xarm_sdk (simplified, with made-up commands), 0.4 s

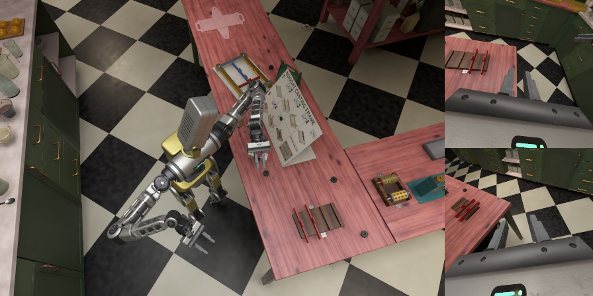R 434 -267 1216, 83 18 -53, 21 -98 0, 46. L 356 176 1271, 68 -54 -50, -62 -78 1, 20. Base. Camera 682 -364 2547, -37 33 -87, 71 70 -3
right.set_servo_cartesian([433.7, -267.0, 1216.0, 179.7, -58.1, 12.4])
right.set_gripper_position(358)
left.set_servo_cartesian([356.3, 176.3, 1270.7, 179.3, -60.0, -37.7])
left.set_gripper_position(157)
base.move(0.0, 0.0, 0.0)

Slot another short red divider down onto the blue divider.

right.set_servo_cartesian([434.0, -266.7, 1215.9, 179.6, -58.1, 12.4])
left.set_servo_cartesian([383.7, 201.0, 1240.6, 179.4, -62.8, -42.9])
left.set_gripper_position(180)
base.move(0.3, 0.0, 0.0)
